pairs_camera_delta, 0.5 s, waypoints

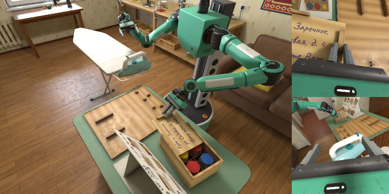R -116 -478 1247, 32 81 -49, -95 28 -16, 110. L 108 95 912, -61 75 26, -46 -60 65, 15. Base. Camera 803, -1 -74 -67

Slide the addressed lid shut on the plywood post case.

R: position x=+0 y=+0 z=+0 rotation rx=+0.0 ry=+0.0 rz=+0.0 | L: position x=+38 y=+48 z=-55 rotation rx=-0.4 ry=+0.1 rz=+0.0 grip=-9 | base forward=+0 left=+0 turn_left=+0.0
